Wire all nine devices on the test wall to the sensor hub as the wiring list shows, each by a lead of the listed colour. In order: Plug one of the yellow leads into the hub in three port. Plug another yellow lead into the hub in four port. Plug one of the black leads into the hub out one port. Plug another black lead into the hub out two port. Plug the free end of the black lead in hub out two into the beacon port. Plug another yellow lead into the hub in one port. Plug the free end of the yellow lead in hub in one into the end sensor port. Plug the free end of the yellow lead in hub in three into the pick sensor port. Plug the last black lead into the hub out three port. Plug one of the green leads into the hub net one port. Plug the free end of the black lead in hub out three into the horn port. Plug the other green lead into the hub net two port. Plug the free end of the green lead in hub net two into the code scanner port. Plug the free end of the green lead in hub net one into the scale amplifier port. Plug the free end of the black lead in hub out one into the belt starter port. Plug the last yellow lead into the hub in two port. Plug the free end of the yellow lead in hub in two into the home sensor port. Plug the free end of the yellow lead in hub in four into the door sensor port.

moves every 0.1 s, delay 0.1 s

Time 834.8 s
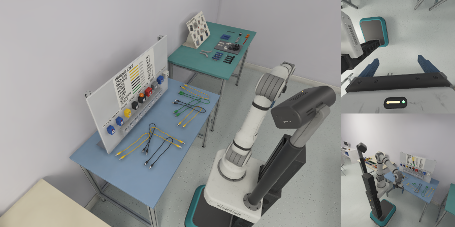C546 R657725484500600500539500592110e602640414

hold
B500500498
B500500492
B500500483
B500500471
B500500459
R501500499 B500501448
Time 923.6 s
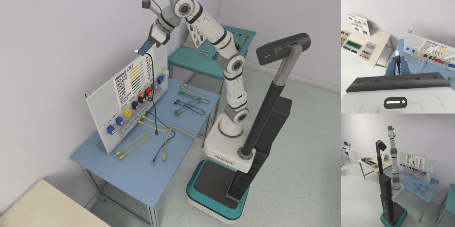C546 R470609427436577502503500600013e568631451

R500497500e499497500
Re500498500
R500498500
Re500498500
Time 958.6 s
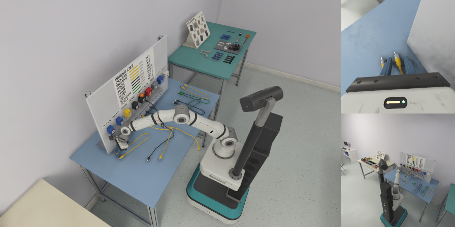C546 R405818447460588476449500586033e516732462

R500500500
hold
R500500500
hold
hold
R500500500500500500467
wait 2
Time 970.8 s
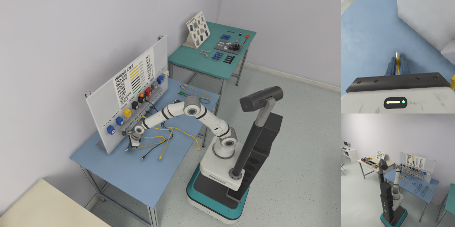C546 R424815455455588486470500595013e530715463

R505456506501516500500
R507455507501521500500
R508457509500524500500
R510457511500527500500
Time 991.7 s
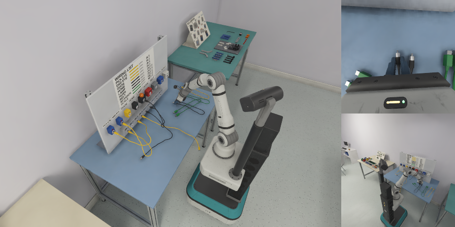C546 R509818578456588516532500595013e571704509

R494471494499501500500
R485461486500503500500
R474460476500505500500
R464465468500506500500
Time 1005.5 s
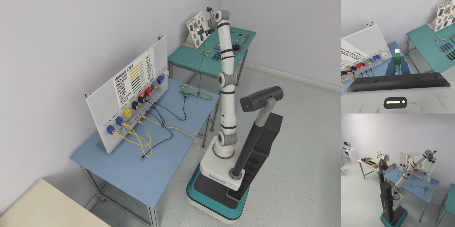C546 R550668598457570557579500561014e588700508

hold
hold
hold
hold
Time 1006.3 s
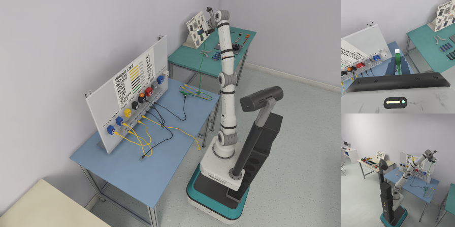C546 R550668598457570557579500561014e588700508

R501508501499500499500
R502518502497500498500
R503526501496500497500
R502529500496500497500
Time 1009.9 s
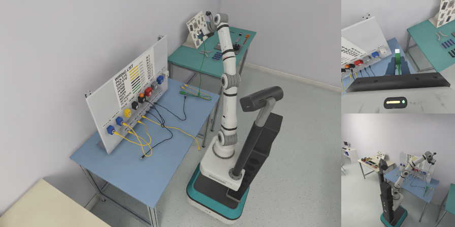C546 R551674598458572555579500561014e590696500

R491494486500499500500
R488500483499498499500
R487502482498498499500
R488501481
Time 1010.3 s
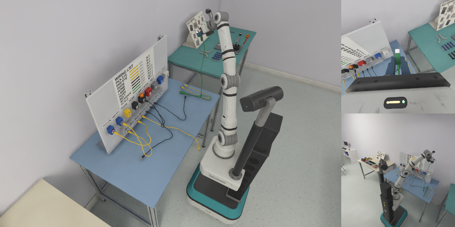C546 R548670593456571555578500562014e589695498

R488501482499498499500
R487501483499498499500
R488501482498498499500
R488506483496498498500
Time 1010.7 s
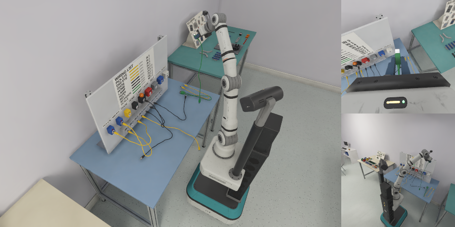C546 R542670585455572553577500564014e589693490

R488511482495498496500
R488516481493498494500
R489521481492498493500
R490523481491498492500
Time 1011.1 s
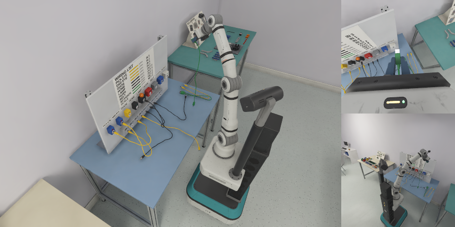C546 R537675578459579546575500566014e588692487

R490526482491498491500
R488537485490498491500
R487550489490497492500
R485558491493496494500
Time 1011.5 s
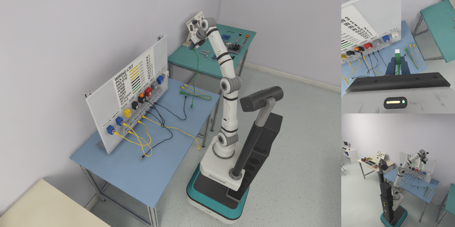C546 R533685572466587536573500568014e587692485

R483559491495495496500
R481559490498495497500
R479559491499495499500
R478558490500494500500
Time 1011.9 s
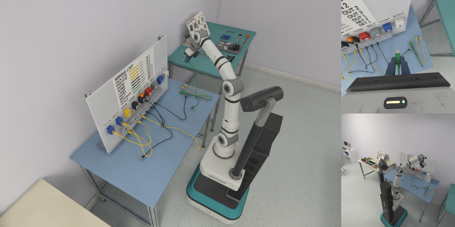C546 R527709568471592528569500572014e589690478

R477556490500494500500
R475556490500493500500
R474556490500493500500
R474556490500493501500
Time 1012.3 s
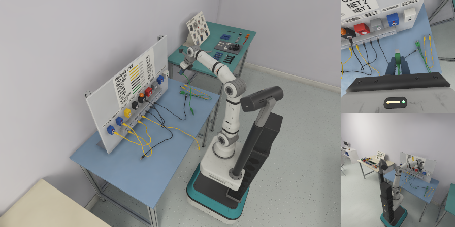C546 R516735564468592525562500579014e590690475

R473556491500494501500
R471556494500494501500
R470555497500494501500
R469554500500495501500
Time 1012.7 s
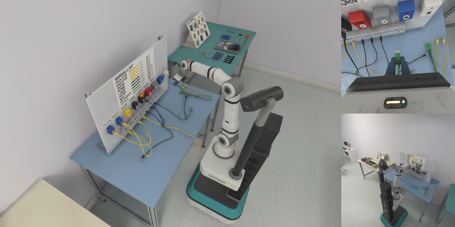C546 R506755561466591522556500583014e587691477

R469553502501495501500
R467553505501496501500
R467552508501497502500
R467549511
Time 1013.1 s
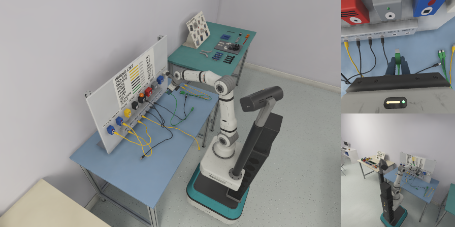C546 R492779562464591520549500587014e573695488

R469544513
R475534512
R482524509
R490511505
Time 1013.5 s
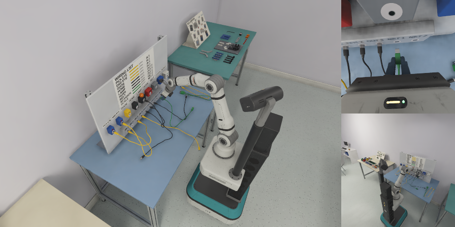C546 R482795566463591520549501587014e564700496

R496504503
hold
hold
hold
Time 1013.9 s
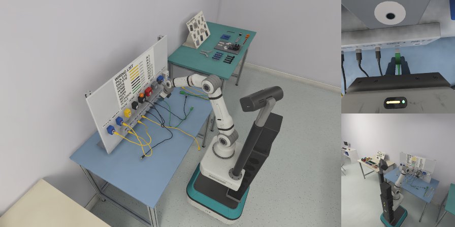C546 R479798567462590520549501587014e561702498

hold
hold
hold
hold
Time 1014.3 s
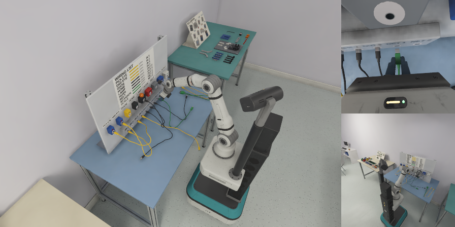C546 R479798567462590520549501587014e561702498

hold
hold
hold
hold
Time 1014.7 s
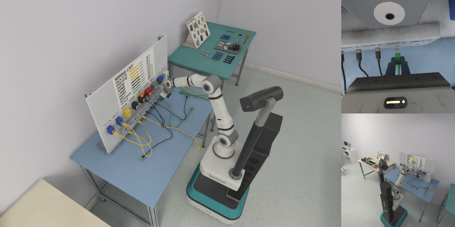C546 R479798567462590520549501587014e561702498

hold
hold
hold
hold
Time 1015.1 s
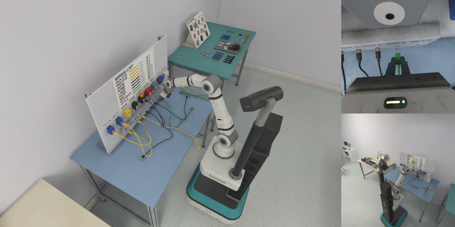C546 R479798567462590520549501587014e561702498

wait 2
R498501501
R496501502
R495501502
R495500502
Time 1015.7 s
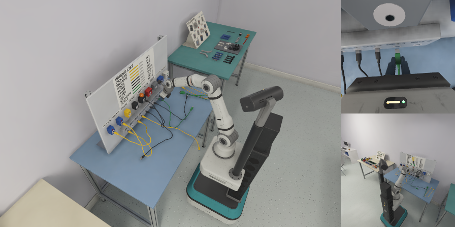C546 R478798568462590520549501587014e561703498

R495500503
R495500503
R495500503
R494499503
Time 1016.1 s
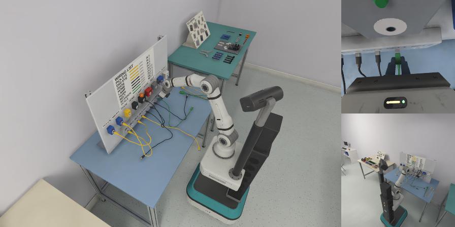C546 R476799569462590520549501587014e559704499

R493499503
R493499503
R492499504
R491499505
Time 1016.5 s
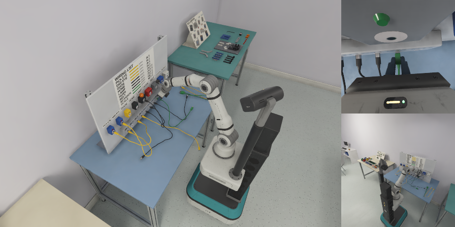C546 R475799570463591520549501587014e558705501

R491499505
R490499505
R499501500500500500500
R499500500501500502500
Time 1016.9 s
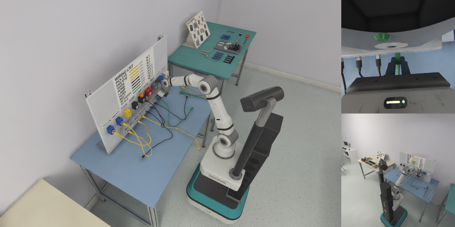C546 R474798570464591519549501587014e557706501

hold
hold
hold
hold
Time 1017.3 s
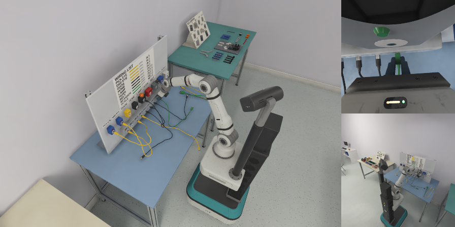C546 R474799570463591520549501587014e558705501

R500499500501500501500
R501499499
hold
hold
